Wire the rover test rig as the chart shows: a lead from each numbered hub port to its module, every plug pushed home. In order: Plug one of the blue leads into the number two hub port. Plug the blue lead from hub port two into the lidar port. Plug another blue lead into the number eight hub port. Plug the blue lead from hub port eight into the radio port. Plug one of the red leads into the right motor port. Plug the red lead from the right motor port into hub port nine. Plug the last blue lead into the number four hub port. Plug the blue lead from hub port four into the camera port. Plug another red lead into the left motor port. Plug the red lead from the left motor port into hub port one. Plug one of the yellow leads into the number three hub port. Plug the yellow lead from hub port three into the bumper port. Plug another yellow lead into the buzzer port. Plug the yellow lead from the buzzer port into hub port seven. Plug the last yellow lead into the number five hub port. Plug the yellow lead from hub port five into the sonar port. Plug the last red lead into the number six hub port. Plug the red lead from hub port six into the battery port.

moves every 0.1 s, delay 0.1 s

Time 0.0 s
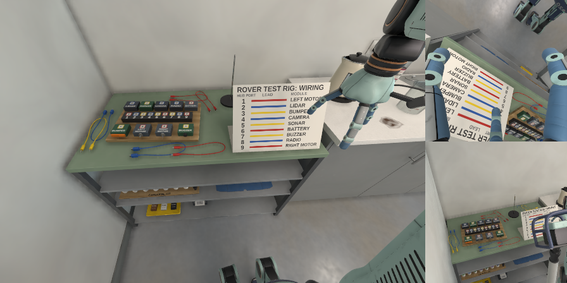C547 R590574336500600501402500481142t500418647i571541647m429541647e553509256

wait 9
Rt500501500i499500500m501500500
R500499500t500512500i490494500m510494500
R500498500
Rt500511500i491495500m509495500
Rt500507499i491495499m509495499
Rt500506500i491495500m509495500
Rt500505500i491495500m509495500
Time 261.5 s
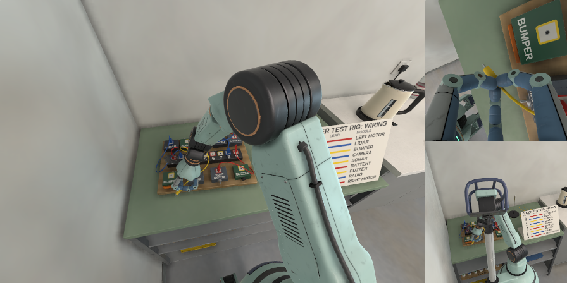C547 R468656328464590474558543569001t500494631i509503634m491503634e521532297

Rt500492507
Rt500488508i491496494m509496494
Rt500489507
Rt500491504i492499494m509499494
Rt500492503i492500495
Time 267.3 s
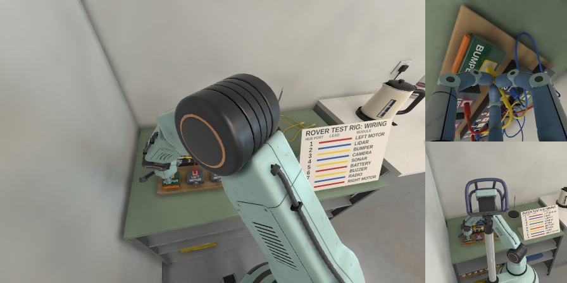C547 R452654347491592538488462592005t500486637i508502632m491503633e505533287

R500511500496500499500
R500511501496500499500t500499499
R500511500497500499500i495499498m505499498
Rt500500499
R501508500t500501501
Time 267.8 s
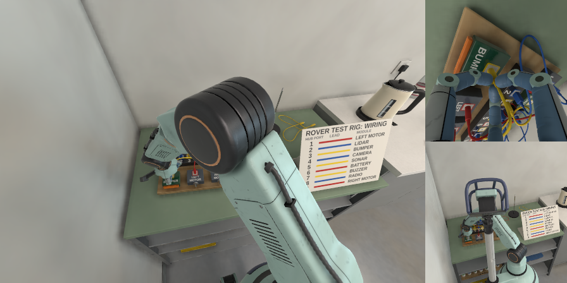C547 R452656347492594533488466593006t500486636i509503632m491503632e504535289

hold
Rt500501501
R500507500t500498496i505505502m494505502
R500504500t500491496i511510501m488509501
R500500500t500490495i513511502m486510502
R500497501t500494499m490507501
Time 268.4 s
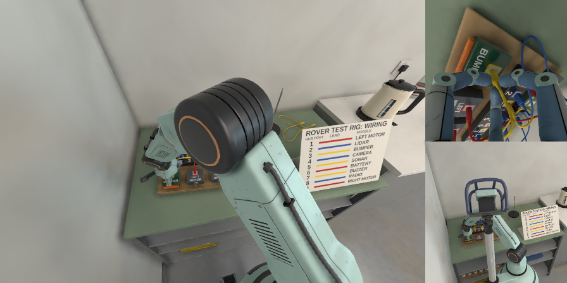C547 R453657346493594532488467594019t500482633i515509632m485508632e505535289

R500496500t500499500i503501501m498501501
R500497500i499498500
R500495500m502498500
R500489498i498498499
R501483496
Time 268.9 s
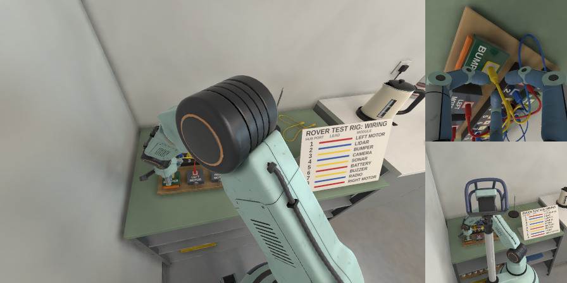C547 R453654346493594532488467594029t500478633i519511633m481511633e506533287

R501474492
R502469489
R502479492
hold
R499500501
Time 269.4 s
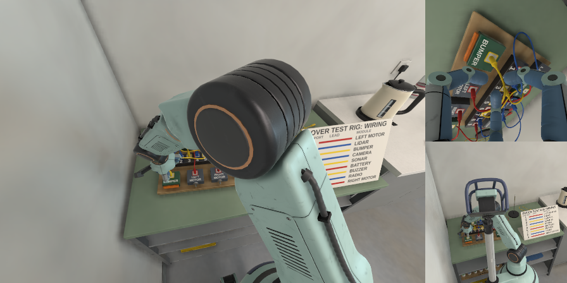C547 R453643343492594532487467593028t500478633i519511632m481511633e510527283

hold
hold
hold
R496483478t500501499i498499499m503499498
R496467460500499500500t500503498i495498498m505497497
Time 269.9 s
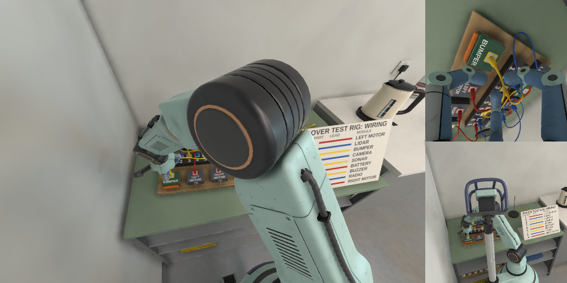C547 R453642342493594532488467594028t500478633i519511632m481511633e510527282

R513463463499496498500t500500499i499499499m502499499
R532467476497493496500t500500501i501501501m499500501
R539467483496491496500
R540468485497490496500m498501501
R539467485497489495500
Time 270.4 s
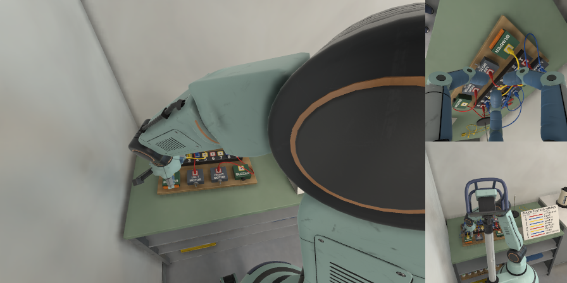C547 R465622326493595529476470592025t500479633i518510632m482510632e526514268

R539465486497489494500
R539463492498488494500
R536462501499488495500
R527464517500488495500
R517467533501488496500
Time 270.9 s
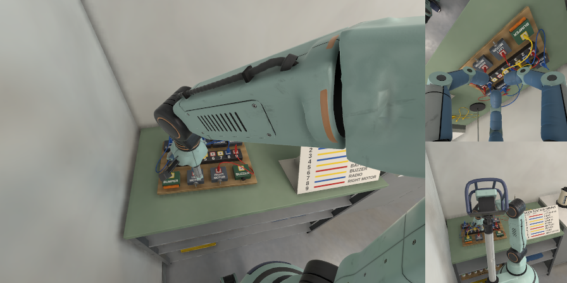C547 R486600325495596526451475583026t500479633i518511633m482510632e547507253

R510471543502489496500
R506475544503490497500
R503486528502494498500
R501496509
R500499500501500500500
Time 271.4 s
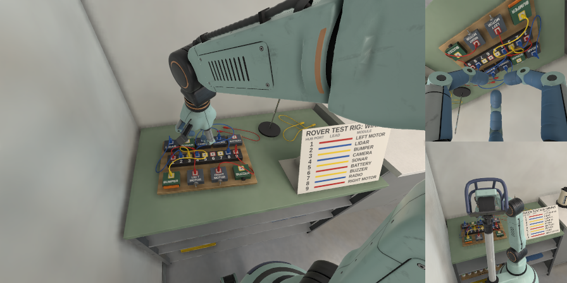C547 R489590341495596527439475575026t500479633i518511633m482510632e544508257

hold
hold
B500498500
B500495500
B500493500
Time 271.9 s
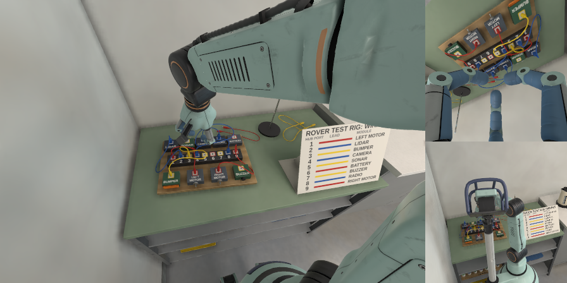C547 R489590341495596528439475575026t500479633i518511633m482510632e545508257

B500490500
B500486500
B500483500
B500481500
B500478500
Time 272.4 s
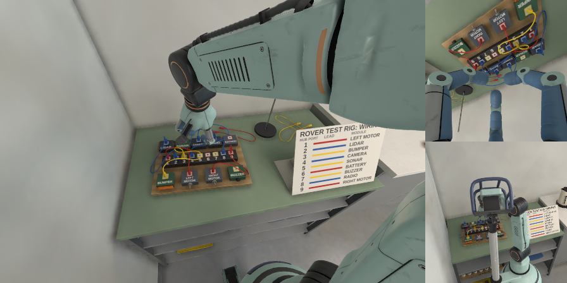C547 R489590341495596528439475575026t500479633i518511633m482510632e544508257

B500476500
B499474500
B499471500
B500469500
B500467500
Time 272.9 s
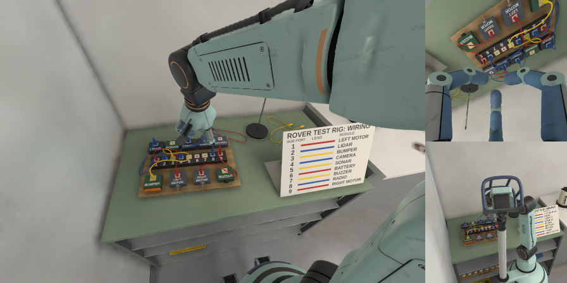C547 R489590341495596528439475575026t500479633i518511633m482510632e545508258

B500466500
B500465500
B500464500
B499462500
B499462500
